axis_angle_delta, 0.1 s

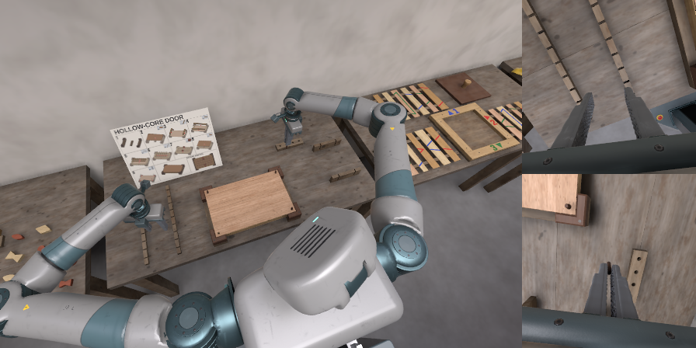R 698 -256 970, 1 -1 -100, 100 0 1, 6. L 473 380 960, 0 0 -100, -26 -97 0, 49. Base. Camera 34 126 1904, 49 -19 -85, -33 -94 2

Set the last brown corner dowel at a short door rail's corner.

right position: -5.0 7.1 0.3; rotation: 0.63 0.78 0.03 0.6; gripper: 0.0
left position: 0.0 0.0 0.0; rotation: 0.83 0.55 -0.01 0.1
base: 0.0 0.0 0.0
